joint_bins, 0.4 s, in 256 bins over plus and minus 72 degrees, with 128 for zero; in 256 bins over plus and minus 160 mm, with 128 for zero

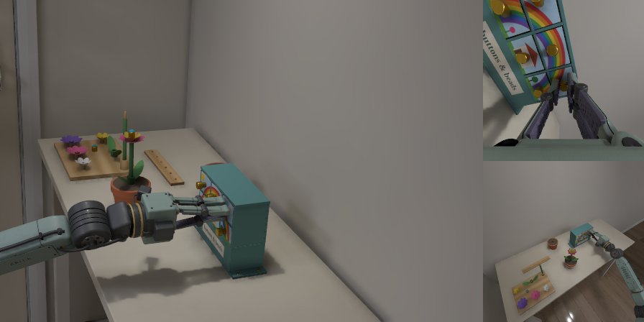R joints 73 65 -66 85 93 -23 74, 936 -279 126, 97 23 -1, 7 -25 97, 13. Torso joints 568. Base. Camera 734 -1470 746, 18 90 -39, 98 -17 8

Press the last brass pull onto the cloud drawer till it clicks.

129 128 128 129 128 128 128 0 128 128 128 128
